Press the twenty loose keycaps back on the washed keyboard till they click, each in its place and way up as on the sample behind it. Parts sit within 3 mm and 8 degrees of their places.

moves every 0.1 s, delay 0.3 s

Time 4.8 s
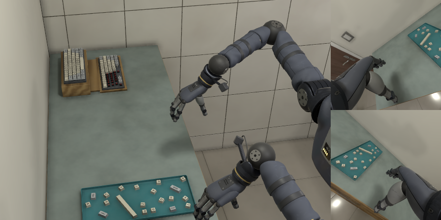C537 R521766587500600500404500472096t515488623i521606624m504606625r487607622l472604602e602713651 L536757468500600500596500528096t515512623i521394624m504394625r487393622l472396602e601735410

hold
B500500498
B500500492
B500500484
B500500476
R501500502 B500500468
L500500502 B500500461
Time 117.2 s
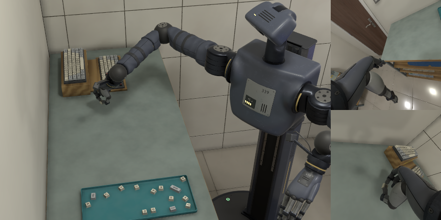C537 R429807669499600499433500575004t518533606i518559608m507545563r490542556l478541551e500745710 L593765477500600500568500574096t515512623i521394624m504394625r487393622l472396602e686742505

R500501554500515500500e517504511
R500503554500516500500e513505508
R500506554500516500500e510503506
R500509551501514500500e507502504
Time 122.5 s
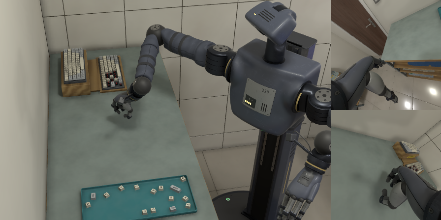C537 R455807633500600500420500560012t518528606i518566608m506544574r490540566l479539559e486742696 L593765477500600500567500574096t515512623i521394624m504394625r487393622l472396602e686742505

R519500450500488500500e478493455
R520499450500488499500e481494454
R521500451499488499500e486496452
R521500451499488500500
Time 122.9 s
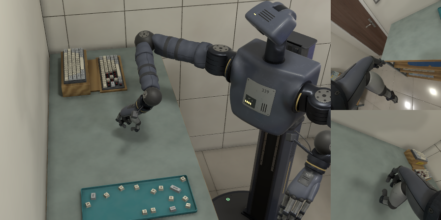C537 R465807608500600501409499541012t518528606i518566608m506544574r490540566l479539559e475740677 L593765477500600500567500574096t515512623i521394624m504394625r487393622l472396602e686742505

R521499451500488500500
R522499451500488500500
R523500452499488500500e499497451
R524501453499487500500
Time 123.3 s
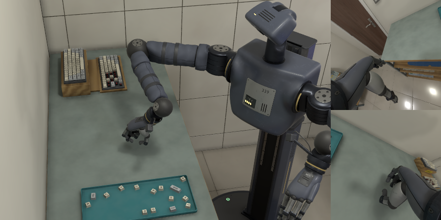C537 R473807589500600501403500526012t518528606i518566608m506544574r490540566l479539559e470739655 L593765477500600500567500574096t515512623i521394624m504394625r487393622l472396602e686742505

R523500452500487500500
R523500452500488499500
R523499452499488499500e511500456
R524500452499488500500e513499458 Le500500499
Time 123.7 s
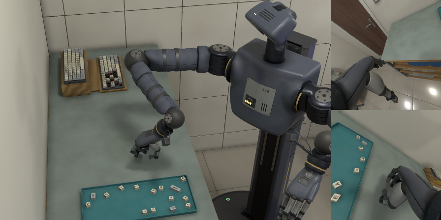C537 R483807567500600501400500507012t518528606i518566608m506544574r490540566l479539559e471739633 L593765477500600500567500574096t515512623i521394624m504394625r487393622l472396602e686742505

R524501452499488500500e514501460
R523506453500488500500e516504462
R522511454500488500500e518507463
R521514457499489500500e519508465
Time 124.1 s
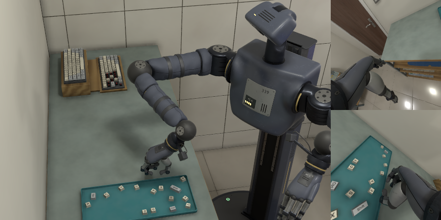C537 R494807546500600500401500489012t518528606i518566608m506544574r490540566l479539559e476739614 L593765477500600500567500574096t515512623i521394624m504394625r487393622l472396602e686741505

R519515461499490500500
R514513471499492500500
R509508482499495500500
R504504492
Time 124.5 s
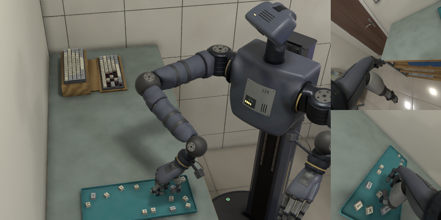C537 R504814525500600501404501471012t518528606i518566608m506544574r490540566l479539559e485743599 L593766477500600500567500574096t515512623i521394624m504394625r487393622l472396602e686742505

hold
hold
hold
hold
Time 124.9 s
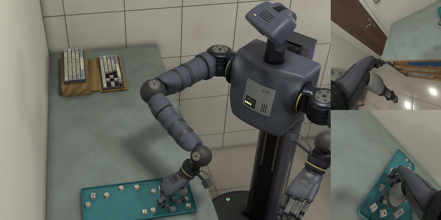C537 R505815521500600500405500468012t518528606i518566608m506544574r490540566l479539559e487745595 L593765477500600500567500574096t515512623i521394624m504394625r487393622l472396602e686742505

R499505500
R499509500
R500510500500500501500
R500509500
R500507500
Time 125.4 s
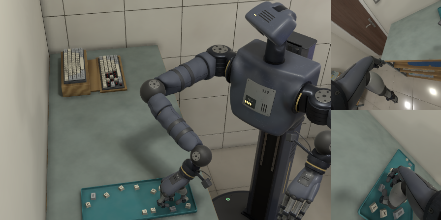C537 R505817521500600500405500468012t518528606i518566608m506544574r490540566l479539559e487746595 L593765477500600500567500574096t515512623i521394624m504394625r487393622l472396602e686742505

R500504500
hold
hold
Rt500504500i500496500
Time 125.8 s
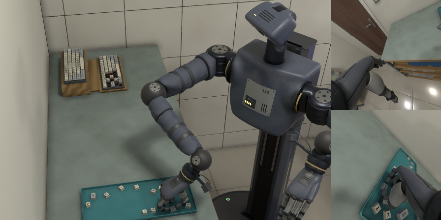C537 R505820521499600500405499468012t518528606i518566608m506544574r490540566l479539559e488748595 L593765477500600500567500574096t515512623i521394624m504394625r487393622l472396602e686742505

Rt500505500i500495500
Ri500495500
Rt500501500
Rt500500499i500498499m500500499
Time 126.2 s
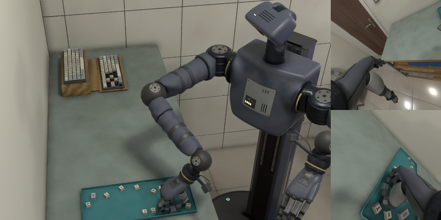C537 R505820521499600500405499468007t518531606i518563608m506544574r490540566l479539559e488748594 L593765477500600500567500574096t515512623i521394624m504394625r487393622l472396602e686742505

Rt500502498i501496498m500500497r500500497l500501498
Rt500505497i501494497l501500497
Rm500500497r500500497l501501497
Rt501506497i501493497m500500497r500500497l501501498
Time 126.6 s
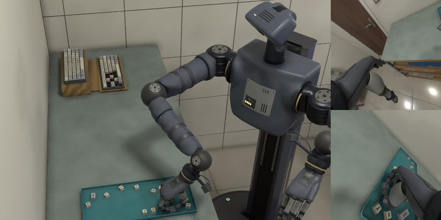C537 R505820521499600500405499468007t518531606i518562608m506544573r490540565l479539559e488748595 L593765477500600500567500574096t515512623i521394624m504394625r487393622l472396602e686742505

Rm500500497r500500497l500500498
Rm500500497r500500497l500500498
R500498501m500500497r500500497l500500498
R499491502500499500500
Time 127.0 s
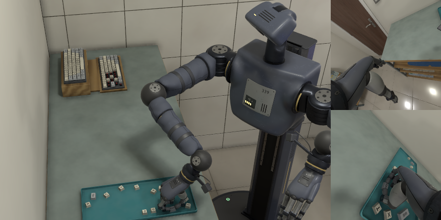C537 R505820521499600500405499468007t518531606i518562608m506544569r490540561l479540555e488748595 L593765477500600500567500574096t515512623i521394624m504394625r487393622l472396602e686742505

R497484505m500500497r500501497l500501498
R492480519500496500500e485482519
R485479534500493500500
R481481543500491499500t499506497m500501498r499501499l500501499
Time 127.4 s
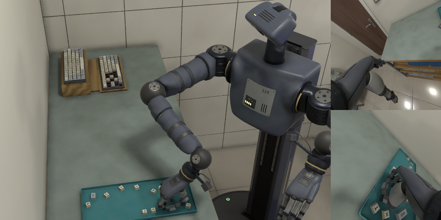C537 R505817522499600500405499468007t518531606i518562608m506544566r490540558l479540553e487746596 L593765477500600500567500574096t515512623i521394624m504394625r487393622l472396602e686742505

R480484547500490499500
R480489548500489500500e477488559
R480494548500489500500r500502499e482490562
R480498549501489500500e488495563
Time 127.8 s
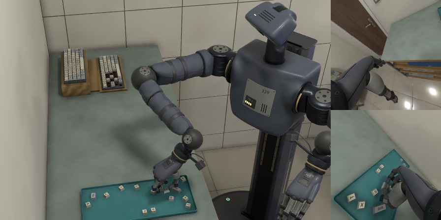C537 R497808540500600499410500456007t518531606i518562608m506545563r490542556l478542551e475739616 L593765477500600500568500574096t515512623i521394624m504394625r487393622l472396602e686742505

R479500549501489500500e493498567
R479500549500490500500
R479500550500490500500
R479500550501489500500
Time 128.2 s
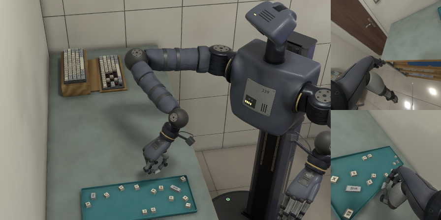C537 R487807564499600500420499439008t518531606i518562608m506545563r490543556l478542551e470736644 L593765477500600500568500574096t515512623i521394624m504394625r487393622l472396602e686742505

R479500549501489500500
R480500549500490499500
R481501550500490499500
R481500551500489500500
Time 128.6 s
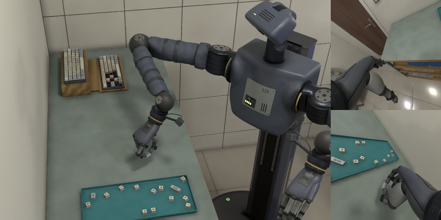C537 R479807583499600500430499429008t517531606i518562608m506545563r490543556l478542551e475739677 L593765477500600500567500574096t515512623i521394624m504394625r487393622l472396602e686741505

R481500551500489500500e548517556
R482500551500489500500e548515548
R483500550501489500500e545513538
R484500552501489501500
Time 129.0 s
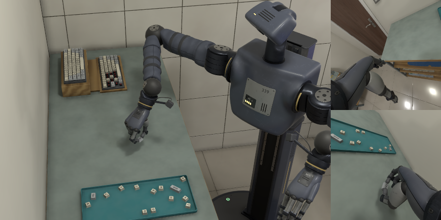C537 R471807605500600499442500419008t517531606i518562608m506545563r490543556l478542551e494745705 L593765477500600500567500574096t515512623i521394624m504394625r487393622l472396602e686742505

R485500551500488500500
R486501552501488500500e533506517
R486501552501489500500e529509513
R487500551500489500500e524510509
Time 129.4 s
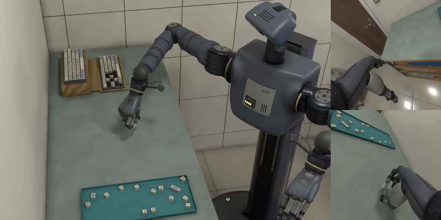C537 R463807631500600499458499409008t517531606i518562608m506545563r490543556l478542551e513749718 L593765477500600500567500574096t515512623i521394624m504394625r487393622l472396602e686742505

R487500551500488500500e518509506
R488500551501488500500e513507504
R488500552501489500500e508505502
R488500552500489500500e505504501
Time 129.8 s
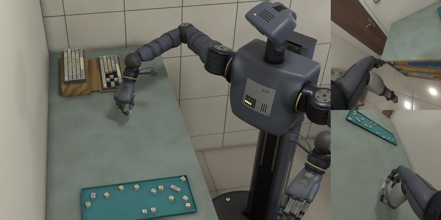C537 R458807651500600499472499404008t517531606i518562608m506545563r490543556l478542551e524753723 L593765477500600500567500574096t515512623i521394624m504394625r487393622l472396602e686742505

R489500552500489500500e499504499
R489501552501489500500
R488501552501489500500
R488502552501489500500
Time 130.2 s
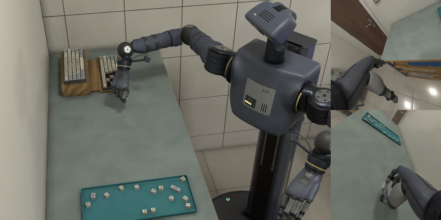C537 R453807674500600499488499401008t517531606i518562608m506545563r490543556l478542551e527755723 L593765477500600500567500574096t515512623i521394624m504394625r487393622l472396602e686742505

R488504551501489500500
R488507548501489500500
R490508544501490500500
R492506533501493500500
